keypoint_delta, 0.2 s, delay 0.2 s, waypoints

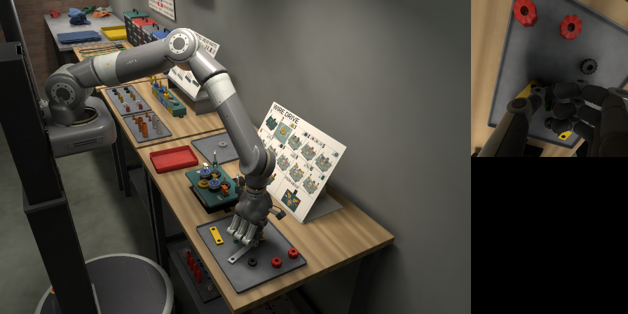R 65 829 876, 0 100 0, -67 0 -74, 0, tips 0 0 175, 30 14 133, 0 15 132, -30 14 132. Base. Camera 863, 0 52 85, 100 -1 0

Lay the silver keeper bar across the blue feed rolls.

R485499483499500500499500500t500499500i500500500m500500500r500500500 B500500500
